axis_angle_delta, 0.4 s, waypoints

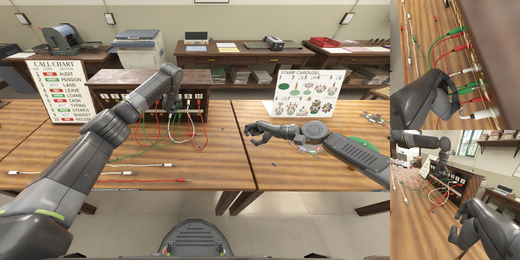R 453 -240 153, 2 53 -85, 77 54 35, 7, tips 17 31 107, 18 63 108, 7 43 74, -10 40 66, -21 39 59. L 641 91 171, 29 -46 -84, 18 -83 52, 0, tips 17 -36 107, 19 -52 108, 7 -45 62, -10 -43 56, -22 -42 51. Base. Head 0 46. Camera 84 -2 610, 68 0 -73, 0 -100 0

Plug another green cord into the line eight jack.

right position: 0.0 0.0 0.0; gripper: 0.7; thumb: 0.0 0.0 0.0; index: 0.0 0.0 0.0; middle: -0.1 0.0 -0.1; ring: 0.0 0.0 0.0; little: 0.0 0.0 0.0
left position: 0.9 0.0 0.1; rotation: 0.09 -0.66 -0.75 0.7; thumb: 0.1 -0.7 -0.3; index: 0.1 0.6 -0.4; middle: 0.0 0.0 0.0; ring: 0.0 0.0 0.0; little: 0.0 0.0 0.0
